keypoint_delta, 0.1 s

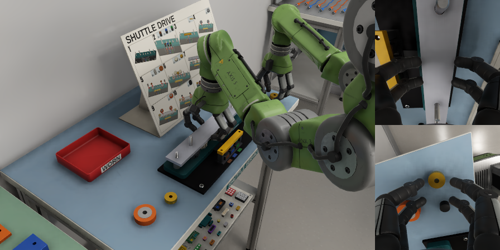R 293 622 1026, 0 100 -1, 65 0 -76, 40, tips 18 -28 146, 18 28 147, -18 28 147, -18 -28 147. L 66 607 789, -3 100 3, -82 -4 57, 46, tips 19 31 131, 18 -30 130, -18 -30 130, -18 31 130. Base. Camera 1530, 1 59 80, 100 -2 0

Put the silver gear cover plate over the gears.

R500511500502500498496500504t500502500i500497500m500497500r500503500 L500500500496500501503500496t500502501i500498502m500498501r500500500 B500500500
